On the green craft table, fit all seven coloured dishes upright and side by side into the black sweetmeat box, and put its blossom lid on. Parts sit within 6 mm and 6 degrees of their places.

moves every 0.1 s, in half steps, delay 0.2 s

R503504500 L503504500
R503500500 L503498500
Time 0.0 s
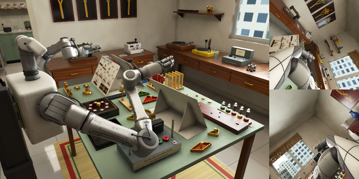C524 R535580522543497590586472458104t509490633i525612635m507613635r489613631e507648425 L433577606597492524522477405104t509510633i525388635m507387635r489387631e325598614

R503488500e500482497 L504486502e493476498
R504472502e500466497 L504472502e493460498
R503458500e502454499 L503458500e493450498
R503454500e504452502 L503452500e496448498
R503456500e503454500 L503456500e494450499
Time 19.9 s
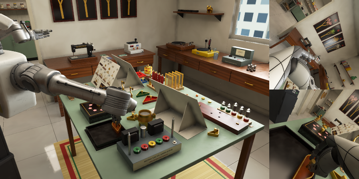C524 R466683523492599512444486582008t516537634i525562635m507559635r489556631e478593423 L341550627583492555552477418104t509510633i525388635m507387635r489387631e235569598

Rt499503499i500498499
Rt500501500i500499500m500499500
Rt500499500i500501500m500501500
Rr500501500
Rt500499500i500501500m500501500r500502500
R500500497t500499500i500501500m500502500
Rt500497500i500503500m500504500r500504500
Rt499495500i500505500m500508500r500507500
Rt499496500i500505500m500508500r500509500
Rt500499500r500510500
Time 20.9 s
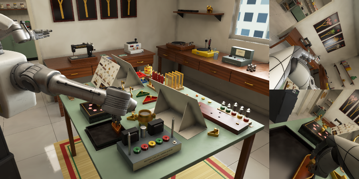C524 R466683523492599512444486582013t516535634i525565635m507562635r489558631e478593423 L341550628583492555552477418104t509510633i525388635m507387635r489387631e235569598

hold
hold
R502494499
R504466499
R508432501501502502500t500498500i500502500m500501500r500502500
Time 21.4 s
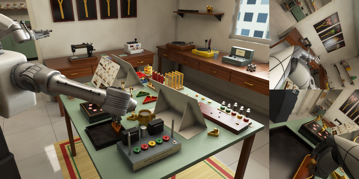C524 R466683523492599512444486582022t515532634i525569635m507570635r489570631e478593423 L341550628583492555552477418104t509510633i525388635m507387635r489387631e235569598

R516408505501504502500t500497500i500503500m500502500r500503500e503438490
R524398509502504503500r500502500e502434493
R531396512502504503500i500501500e500438497
R535396514505504504500
R537398513
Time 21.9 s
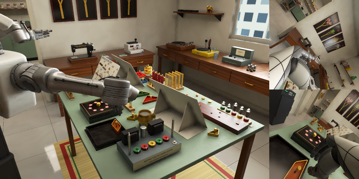C524 R470662525491599514447484583026t515529634i525572635m507572635r489573631e478581421 L341550627583492555552477418104t509510633i525388635m507387635r489387631e235569598

R538398511504504502500
R538398511502504503500
R537398510502504503500
R536400508504504502500
R538404507504504502500
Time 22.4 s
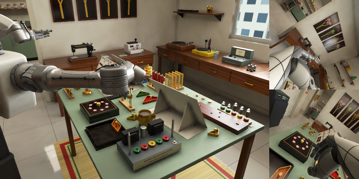C524 R479634529490598517450480584027t515529634i525572635m507572635r489573631e477568420 L341550627583492555552477418104t509510633i525388635m507387635r489387631e235570598

R532420506e499478506
R525438504
R516464501
R506488498
hold
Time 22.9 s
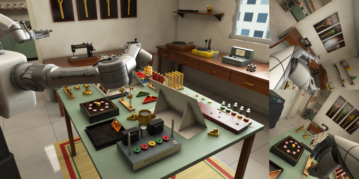C524 R487613531489598519452478585027t515529634i525572635m507572635r489573631e477562421 L341550628583492555552477418104t509510633i525388635m507387635r489387631e235569598

hold
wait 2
B504498496
B511494490
B520489483
B528485477
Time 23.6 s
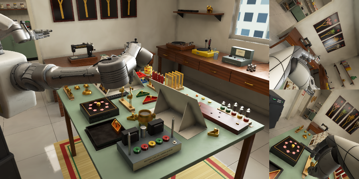C524 R487612530489598519452478585027t515529634i525572635m507572635r489573631e477562421 L341550628583492555552477418104t509510633i525388635m507387635r489387631e236569599

B535481470
B541478464
B546475459
B549472455
B552470453
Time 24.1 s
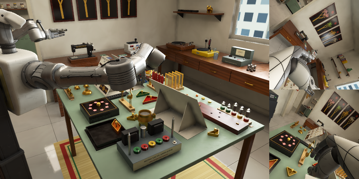C524 R505612525491598520459478589027t515529634i525572635m507572635r489573631e488563416 L367550633587492548545477414104t509510633i525388635m507387635r489387631e267570617

B555469451
B557468448
B556468450
B555469452
B552471454
